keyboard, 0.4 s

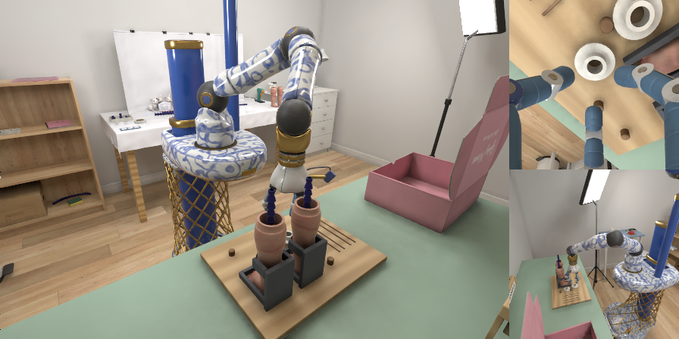R 84 381 556, 1 100 1, -52 1 -86, 41, tips 0 -28 146, 25 14 146, -25 14 146. Base. Camera 468, 0 41 91, 100 0 0

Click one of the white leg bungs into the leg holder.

> d1 f11 s1 x5 thumb 0 3 -1 index -5 -2 -1 middle 5 -2 -1
